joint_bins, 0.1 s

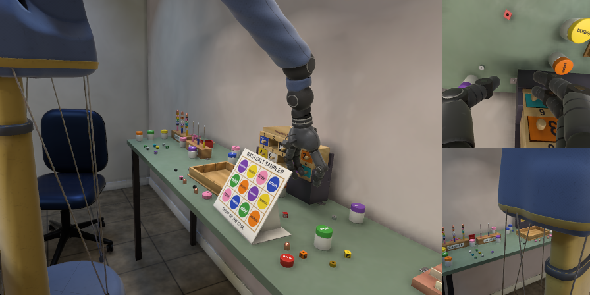R joints 82 92 -118 89 -40 -2 12, 520 -881 111, 25 -6 -97, 25 97 0, 58, tips 0 -41 177, 15 40 178, -15 41 178. Torso joints 921. Base. Camera -337 -1343 442, 68 68 -26, 72 -70 4

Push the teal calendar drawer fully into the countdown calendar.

128 128 128 128 128 128 128 98 128 128 128 128 128 128 128 128 128 128 128 128 128
